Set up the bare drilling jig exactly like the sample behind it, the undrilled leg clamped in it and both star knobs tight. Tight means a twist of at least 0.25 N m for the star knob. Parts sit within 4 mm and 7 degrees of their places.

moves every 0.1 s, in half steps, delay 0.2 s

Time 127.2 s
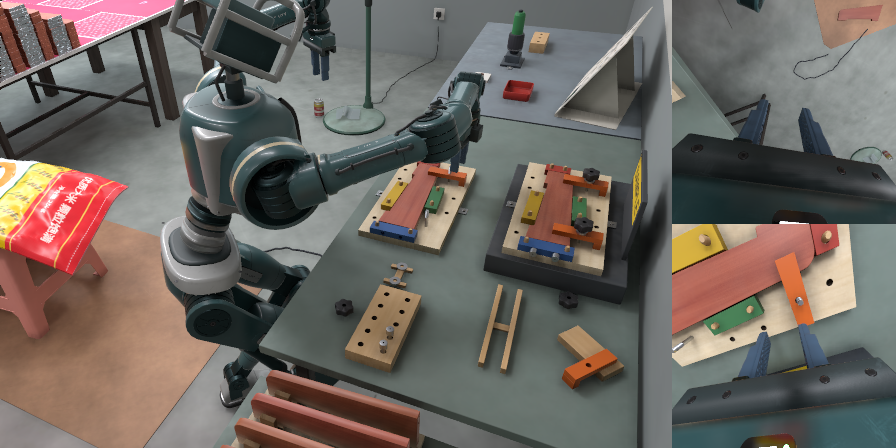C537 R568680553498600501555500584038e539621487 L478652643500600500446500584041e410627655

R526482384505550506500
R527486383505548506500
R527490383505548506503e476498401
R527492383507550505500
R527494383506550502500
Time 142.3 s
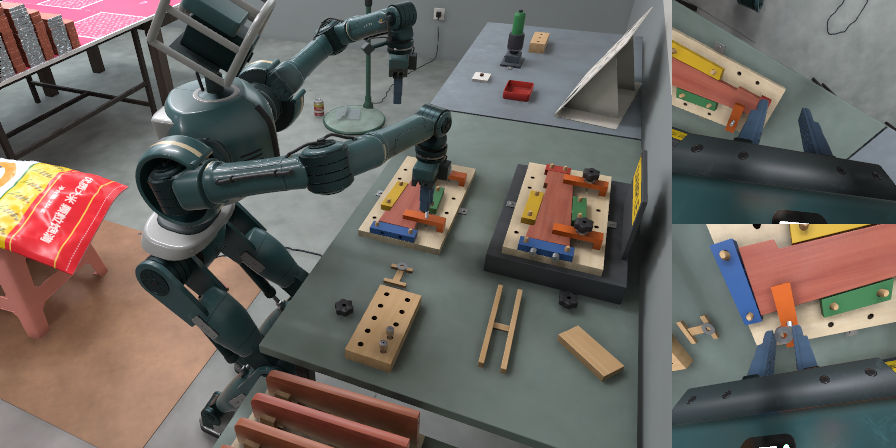C537 R543683515500600500539501592023e488622463 L531652600500600500512500599041e487627653

hold
hold
R500506498
R502512496
R502516496
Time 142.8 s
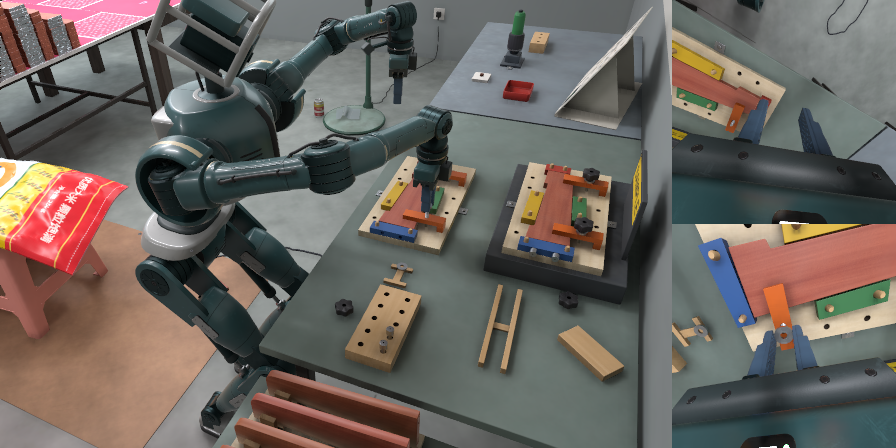C537 R544684517500600500539500592023e489623465 L531652600500600500512500599041e487627653

R502518498
R500518500
R500518500
R500516500
R500514500
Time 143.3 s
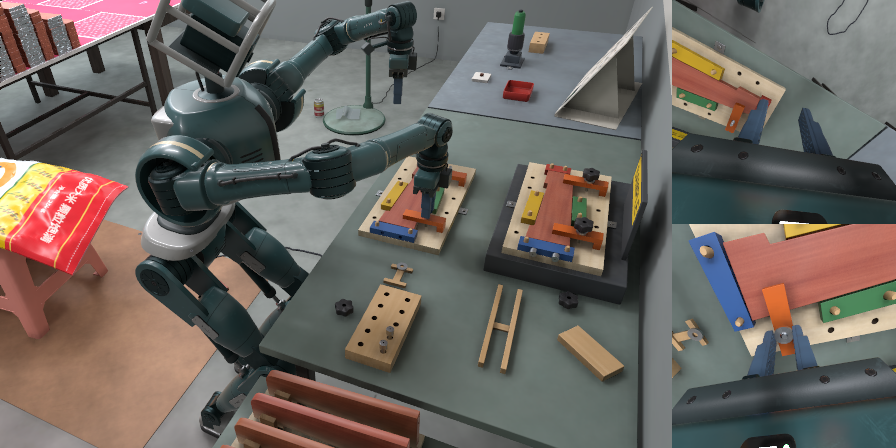C537 R544689516500600500539500592023e489626465 L531652600500600500512500599041e487627653

hold
hold
R500500500
hold
R500500500500500500511
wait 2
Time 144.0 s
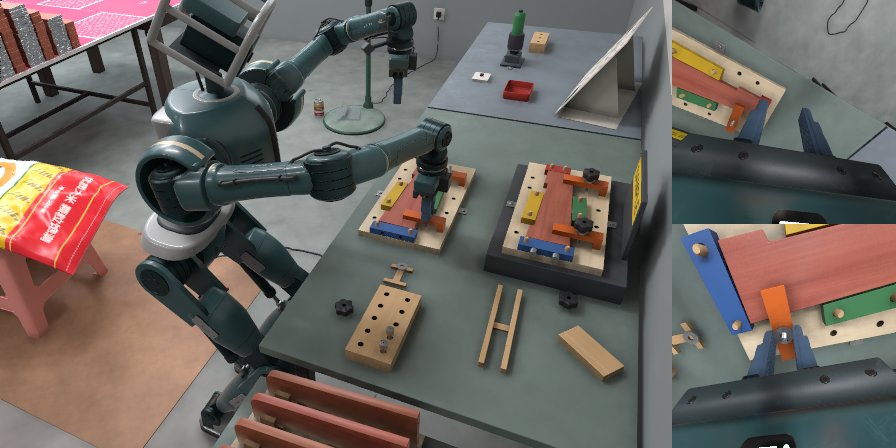C537 R544691516500600500539500592023e490627465 L531652600500600500512500599041e487627653

hold
R500498498 L500502496500500500495
R495480494 L498506478
R491462487 L498514454
R473452462 L497522426
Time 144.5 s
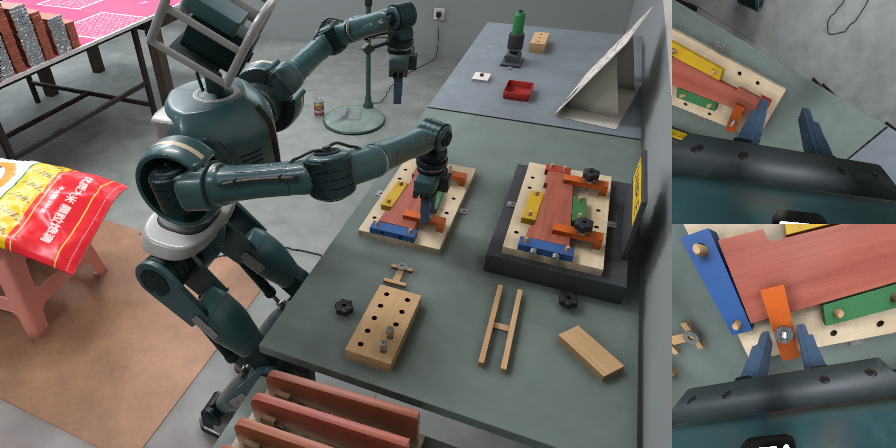C537 R544691516500600500539500592034e490627465 L531652600500600500512500599041e487627653

R454448436 L497530402500498500500
R442450417e455456406 L494534386e555462445
R436458409 L494536382e558460433
R431464406 L495536382e560466424
R431466404 L495538380498498500500e561474414
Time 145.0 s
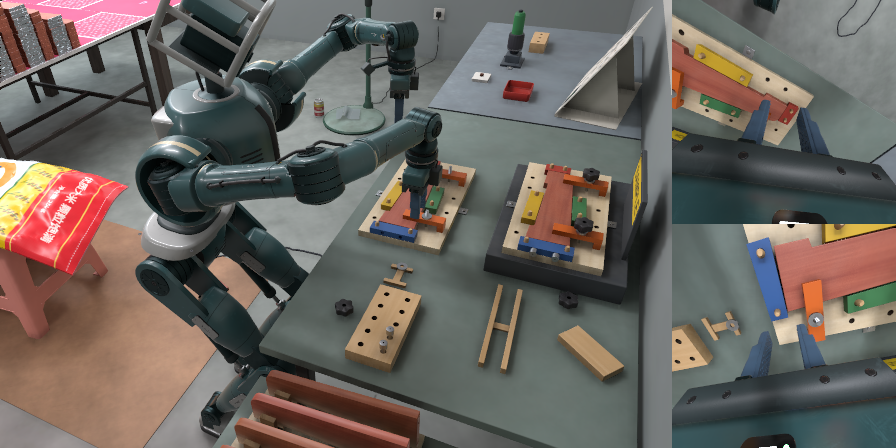C537 R535678503501600500539500592034e483618449 L531659578500600501511499599036e498620643

R431466402 L495538380e558480405
R431468402 L498536382e551486399
R431472402 L498536382498498500500e545490394
R431472404 L498538382
R431472402 L496540382498498498500
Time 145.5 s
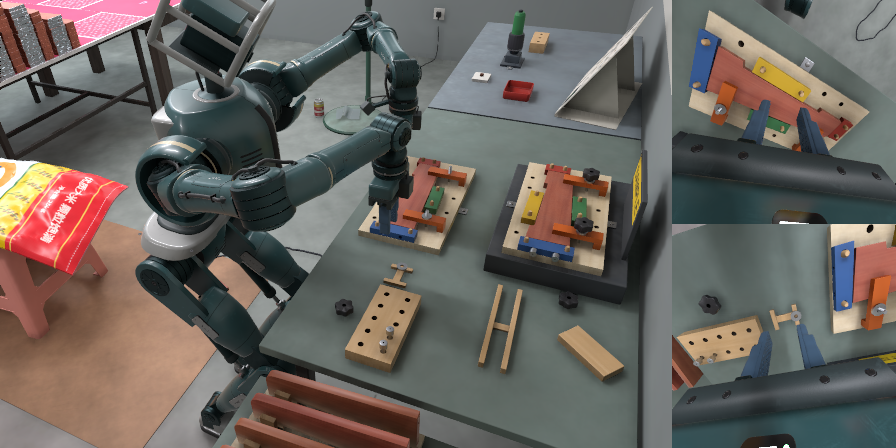C537 R516669477501600500540500592034e463613423 L529669545500600501510499599036e514613618

R431474402 L496540382
R429474402e400516455 L498540382
R429474402498500500500 L498542382500498498500
R431474402 L498542388
R431476402 L499540398e489526399
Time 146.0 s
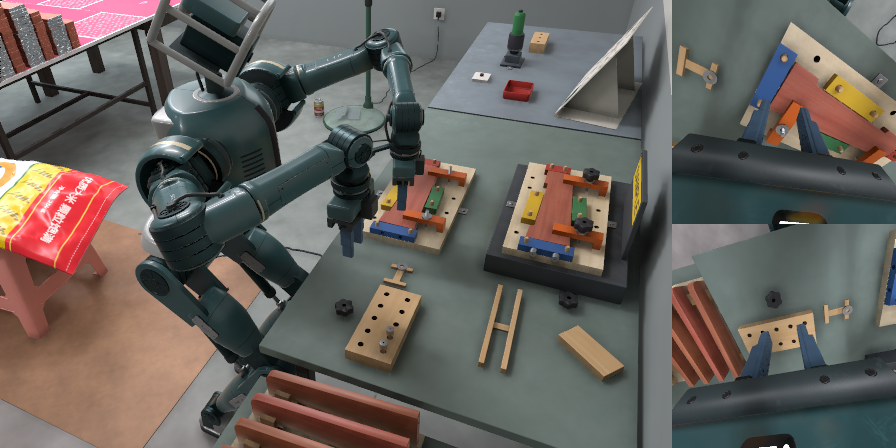C537 R497661450500600501540499592034e436616407 L528680513499600500509500600036e522615587

R433478406 L500538414498498500500e484524415
R440478413 L500534432
R454484432 L502532452
R468488455 L501528468
R484494477 L501516486
